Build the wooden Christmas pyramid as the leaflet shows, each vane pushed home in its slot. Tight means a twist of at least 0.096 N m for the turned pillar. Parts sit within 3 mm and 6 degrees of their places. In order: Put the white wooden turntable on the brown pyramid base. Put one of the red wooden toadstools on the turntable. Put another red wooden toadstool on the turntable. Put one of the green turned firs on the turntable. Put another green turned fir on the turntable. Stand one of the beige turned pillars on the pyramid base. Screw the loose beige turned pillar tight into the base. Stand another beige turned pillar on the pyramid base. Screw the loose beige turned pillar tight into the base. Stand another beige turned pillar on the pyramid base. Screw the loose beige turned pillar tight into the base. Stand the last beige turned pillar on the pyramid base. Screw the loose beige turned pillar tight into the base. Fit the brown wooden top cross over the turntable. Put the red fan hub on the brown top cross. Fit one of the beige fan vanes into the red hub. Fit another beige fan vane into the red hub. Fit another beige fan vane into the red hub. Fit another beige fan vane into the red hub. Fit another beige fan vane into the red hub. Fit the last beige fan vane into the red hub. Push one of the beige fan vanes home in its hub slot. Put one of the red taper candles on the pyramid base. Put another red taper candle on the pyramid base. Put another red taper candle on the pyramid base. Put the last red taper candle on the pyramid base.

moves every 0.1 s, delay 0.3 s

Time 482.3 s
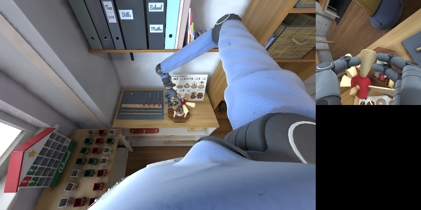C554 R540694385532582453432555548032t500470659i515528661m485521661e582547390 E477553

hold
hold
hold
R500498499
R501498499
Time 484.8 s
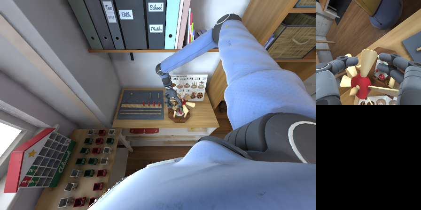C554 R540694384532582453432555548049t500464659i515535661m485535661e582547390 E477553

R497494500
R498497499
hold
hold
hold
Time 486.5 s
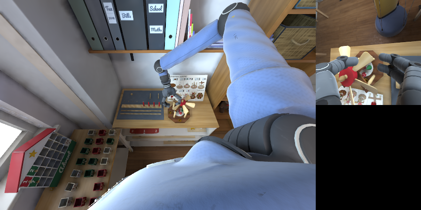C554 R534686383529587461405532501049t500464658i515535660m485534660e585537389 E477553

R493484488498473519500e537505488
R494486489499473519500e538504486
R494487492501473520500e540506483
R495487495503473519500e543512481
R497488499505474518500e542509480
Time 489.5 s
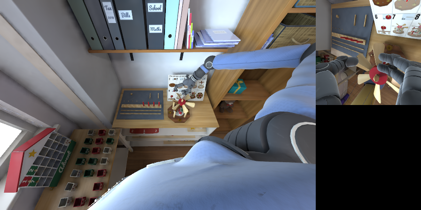C554 R551679418451587505586547518049t500464658i515535660m485534660e660552343 E477553

R500517505492493503500
R495513501490499501500
R493509498493502500500
R494506497e490502511
R497502497e494500506
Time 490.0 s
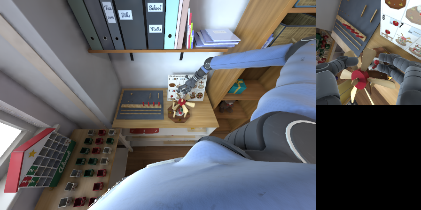C554 R556688424444582489571554545049t500464658i515535660m485534660e651554352 E477553

hold
R500499498500500500500
hold
R499499499
hold
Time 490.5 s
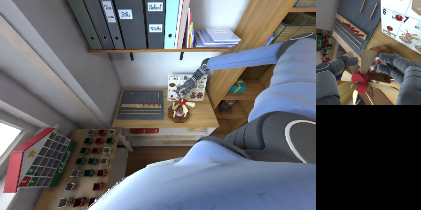C554 R554691423444581485572557540049t500464658i515535660m485534660e647554356 E477553

hold
R499501499500501501500
R499504499
R498505498500501501500
R496504498
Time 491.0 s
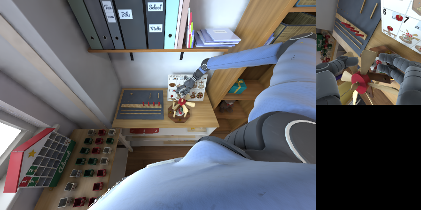C554 R554691423444581484572557540049t500464658i515535660m485534660e647554356 E477553

R496503498
R497502498
R498500498
hold
Rt500504500i500496500m500496500
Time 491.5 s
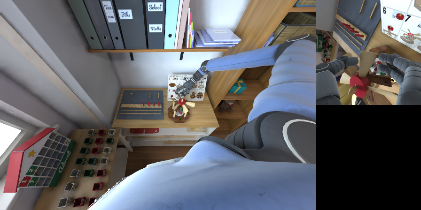C554 R553694423443580485571558539049t500464658i515535660m485534660e646556357 E477553

Rt500505500i500495500m500495500
Ri500495500
Rt500505500i500495500m500495500
Rt500505500i500495500m500495500
Ri500495500m500495500
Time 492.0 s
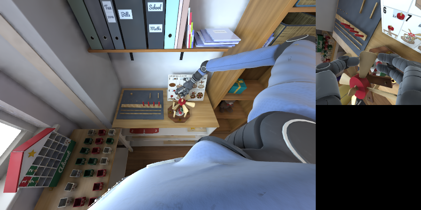C554 R552695423443580485571558539041t500467658i515531660m485531660e646556357 E477553

Rt500499500i500500499m500495501
Ri500500499m500495500
Rm500495500
Rm500495500
Rt500501500m500499500
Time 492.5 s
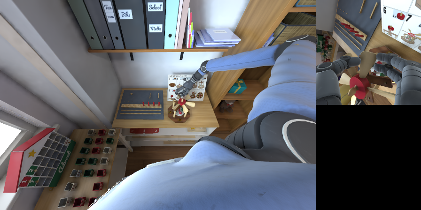C554 R552695423443580485571558539035t500469659i515529661m485524660e646556357 E477553

Rt500505498i500498499m500499499
Rt500508497i500495499m500497498
Rt500509497i500494498m500494497
hold
Rt500507497
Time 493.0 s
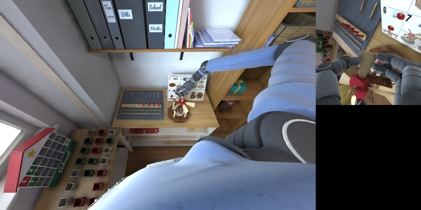C554 R552695423443580485571558539034t500469659i515528660m485522661e646556357 E477553

Rt500506497i500495498m500495497
hold
hold
Ri500496499
hold
hold
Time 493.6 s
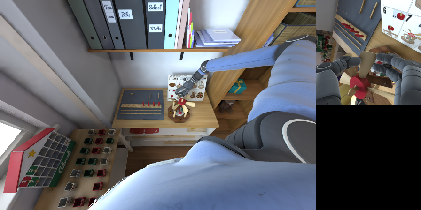C554 R552695423443580485571558539033t500470659i515528660m485522660e646556357 E477553

R498498499
R497498499
R497498499
hold
hold
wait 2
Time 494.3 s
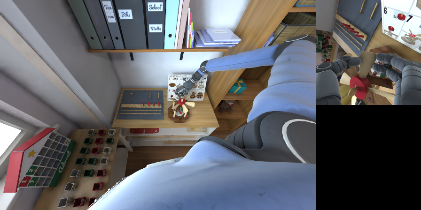C554 R551695423443580485571558539033t500470659i515528660m485522660e646556357 E477553

hold
hold
hold
R499498499
hold
hold
R500498499
hold
hold
hold
hold
hold
R499498499
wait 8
R499499499
hold
hold
R500498499
hold
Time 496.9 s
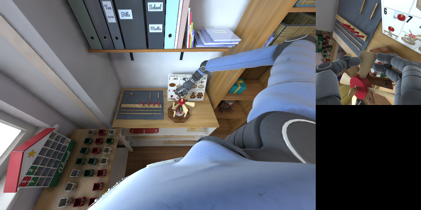C554 R551695423443580485571558539033t500470659i515528660m485522660e646556357 E477553

hold
Rt500507497i500495498m500494498
Rt500506497m500495498
hold
hold
R499498499
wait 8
R500498498
R500498497
R500498497
R500498497t500505498i500497499m500496499
Rt500502499i500499499m500499499
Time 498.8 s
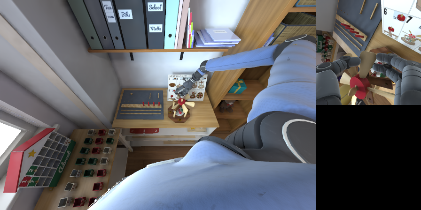C554 R551694424443580485571558539033t500470659i515528660m485522660e646556357 E477553

Rt500499500i500501500m500501500
Rt500497500i500502500m500502500
Rt500496500i500504500m500504500
Rt500493500i500507503m500512500
Rt500496500i500504500
hold
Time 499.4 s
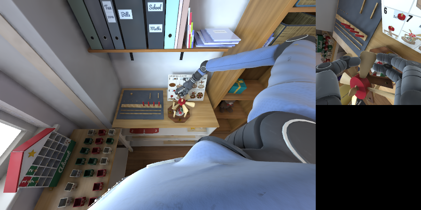C554 R552694423443580485571558539035t500469659i515529660m485523660e646556357 E477553

R500497499m500503500
R503492501
R506487503501500500500
R508483504506502499500
R508482502509505497500
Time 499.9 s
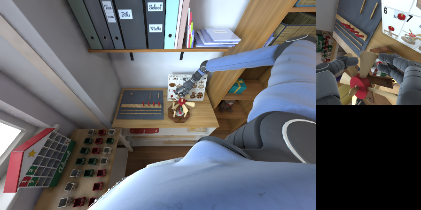C554 R552694423443580485571558539049t500463659i515534660m485535660e646556357 E477553

R506480498506512495500
R502479496501520493500
R498483494495525492500
R495486493490527493500
R493489493488528494500e498495503
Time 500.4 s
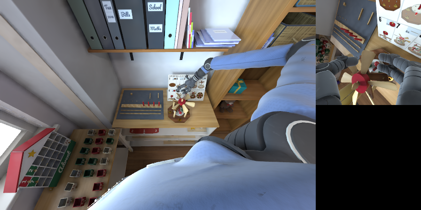C554 R555687425445584497577552537049t500463659i515534660m485535660e654553349 E477553

R493491492488529494500
R492491491488529494500
R492492489487529494500
R492493489488529494500
R491494489488529493500
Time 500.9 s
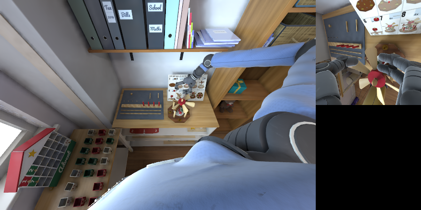C554 R554681423456590506589544493049t500463659i515534660m485535660e657551346 E477553

R490494490489530493500e485495516
R490495489489530493500e483495517
R490495488490530493500e484496516
R490495488490530493500e482498517
R490496487491530492500e479497519
